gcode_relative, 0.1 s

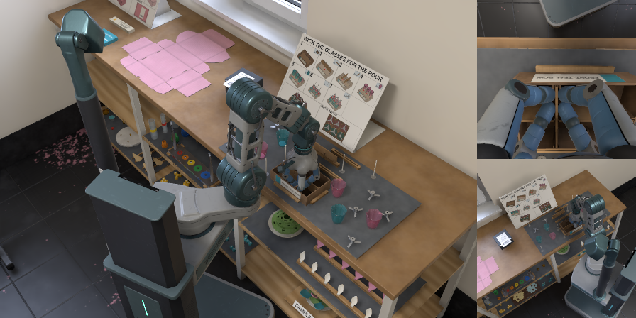R 378 -238 51, 0 1 -100, 92 40 0, 12, tips 0 -16 156, 16 0 156, 0 16 157, -15 0 157. Base. Camera -783 -666 1385, 62 35 -70, 46 -89 -4

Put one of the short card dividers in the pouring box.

G91 G1 X0.0 Y0.0 Z0.0 A0.0 B0.0 C0.0 S14.7
M100 (middle) 0.0 1.6 0.0
M100 (ring) -2.5 0.0 -0.1
